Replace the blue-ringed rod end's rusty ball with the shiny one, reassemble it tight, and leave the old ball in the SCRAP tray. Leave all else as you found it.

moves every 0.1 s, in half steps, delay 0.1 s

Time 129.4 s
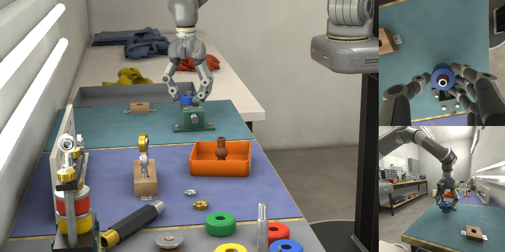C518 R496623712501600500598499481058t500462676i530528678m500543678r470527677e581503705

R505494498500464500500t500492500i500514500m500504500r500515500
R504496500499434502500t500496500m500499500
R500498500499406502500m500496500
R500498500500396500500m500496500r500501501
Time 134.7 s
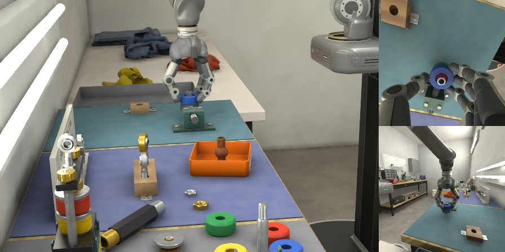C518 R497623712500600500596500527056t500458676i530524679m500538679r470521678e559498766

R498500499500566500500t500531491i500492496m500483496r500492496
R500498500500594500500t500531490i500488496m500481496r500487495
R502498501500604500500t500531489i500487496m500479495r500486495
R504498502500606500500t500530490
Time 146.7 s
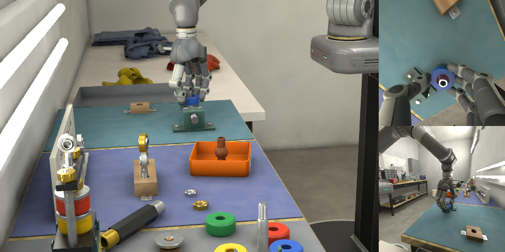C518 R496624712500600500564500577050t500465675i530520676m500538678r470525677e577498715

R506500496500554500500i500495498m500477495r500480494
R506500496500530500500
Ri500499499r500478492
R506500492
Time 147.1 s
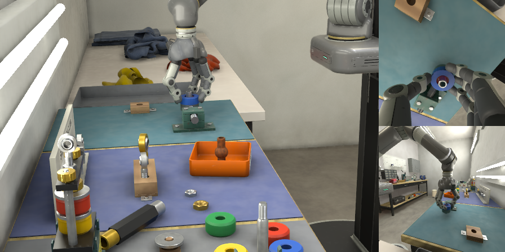C518 R496623713500600500585500552050t500465675i530516675m500538678r470527678e579500711

hold
R506500492498506499500
R506500492498514499500
R506500492500522500500
R506500492500526500500
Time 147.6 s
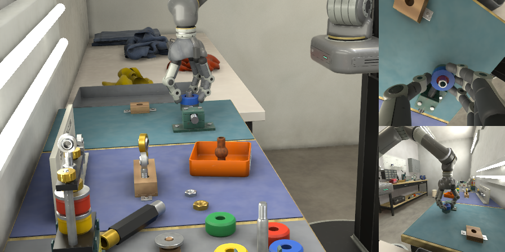C518 R496623713500600500587500549050t500465675i530517675m500538678r470527678e579500710

R505500493498526499500
R505500493498518499500
R505500493
hold
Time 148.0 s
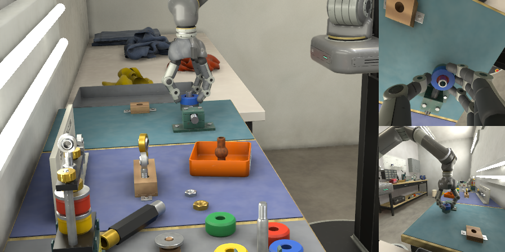C518 R496623712500600500593500537050t500465675i530517675m500539678r470526677e580501709

Ri500499500r500480493
hold
R505500493500514500500
R505500493500524500500
R505500493498528499500
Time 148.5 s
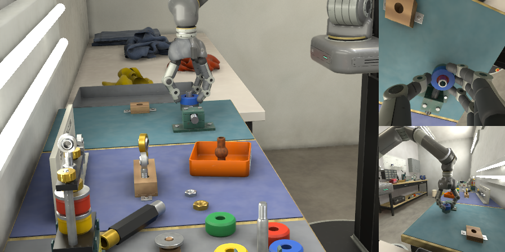C518 R496623712500600500594500534050t500465675i530517675m500539678r470526677e580501708

R505500493498528499500
hold
Ri500502501m500476494r500477492
R504500491498508499500
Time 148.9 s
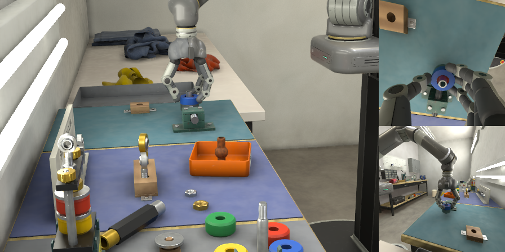C518 R496623713500600500598500521050t500465675i530516675m500538678r470528678e580502707

hold
Rt500522493i500502501m500482496r500482495
R504500491500502500500t500508498i500501500m500494499r500494498
Rt500499500m500501500r500501500
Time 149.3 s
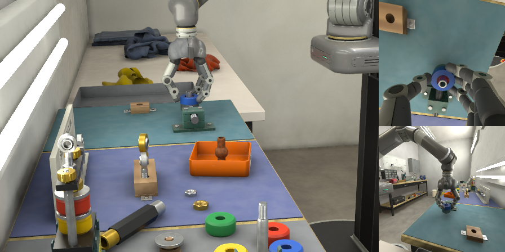C518 R496623713500600500598500520050t500465675i530516676m500539678r470528678e580502707

R504502491498500499500t500498500i500502500m500502500r500502500
R506502492499498497500t500497500i500504500m500503500r500502500
R506500492501496498500t500496500i500506500m500504500r500503500
R504502491500496500500t500487500i500524502m500511500r500516500
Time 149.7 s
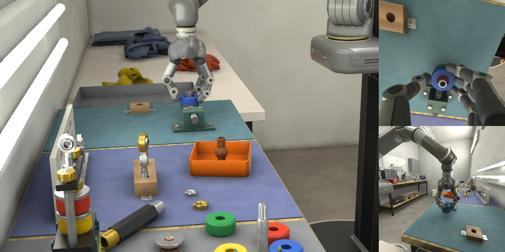C518 R496623713500600500598500521056t500462675i530517675m500541679r470531678e580502707

R506500492498496499500t500481500i500540502m500517500r500522500
R504498495500496500500t500486501i500540501m500512500
R501484503i500521500m500504499
R501464503t500498500i500503500m500498499
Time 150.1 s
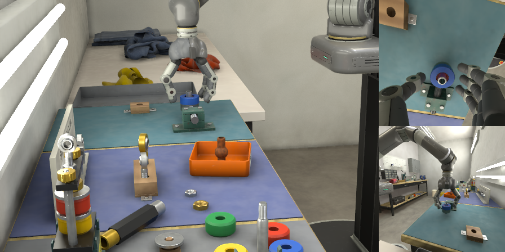C518 R497623711500600500597500524085t500447676i530551678m500555679r470549678e581501707

R505448502498498505500i500495501
R511444505495496511500
R520454509493492516500m500499500
R524466510492490523500i500499500
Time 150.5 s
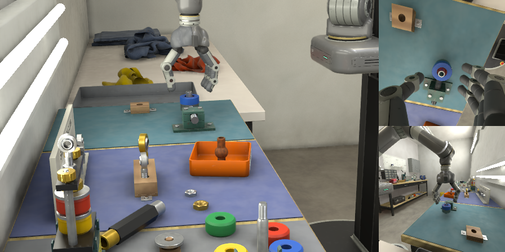C518 R498613712495600498596505526085t500445676i530554678m500554678r470553678e587495711

R526474509492492527500
R526476509493492525500
R520480509494494519500
R513486506496496514500
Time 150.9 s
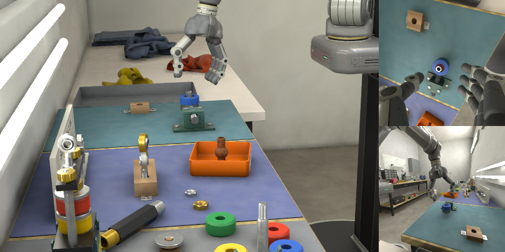C518 R503607714477597491592524531085t500445676i530553678m500553678r470553678e600483721

R505494502
hold
R500500500500500500500
hold
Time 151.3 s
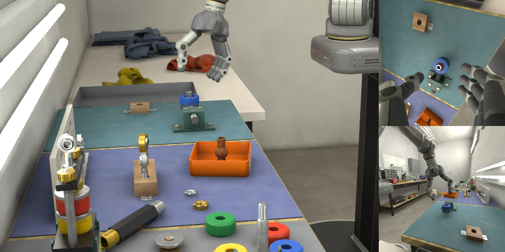C518 R505605715471595489589531533085t500445676i530553678m500553678r470553678e604480726

R502500501
hold
hold
hold
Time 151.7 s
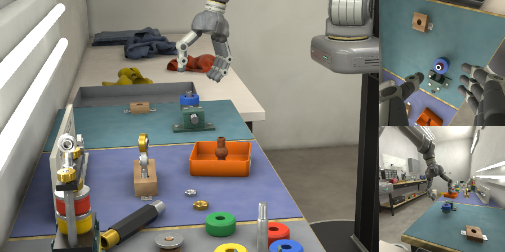C518 R505605715471595489589531533085t500445676i530553678m500553678r470553678e604480726

hold
hold
hold
hold
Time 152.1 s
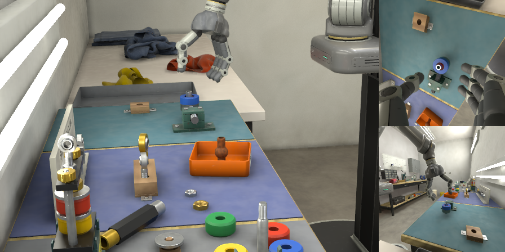C518 R505605715471595489589531533085t500445676i530553678m500553678r470553678e604480726

hold
hold
hold
hold
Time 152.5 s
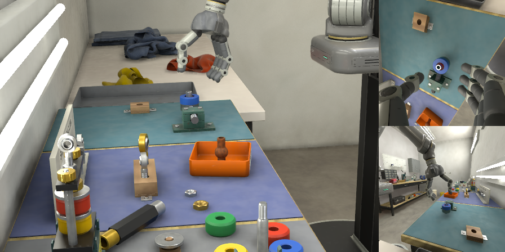C518 R505605715471595489589531533085t500445676i530553678m500553678r470553678e604480726

done
